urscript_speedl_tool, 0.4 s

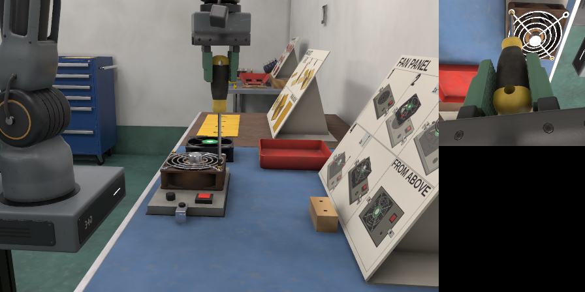R 2 55 723, 0 100 1, -99 0 -16, 31. Base. Camera 288, 0 25 97, 100 -1 0

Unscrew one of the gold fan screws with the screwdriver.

speedl(in_tool([0.000, 0.000, 0.004, 0.00, 0.00, 0.00]), a=5)
rq_move(196)
set_base([0.000, 0.000, 0.000])
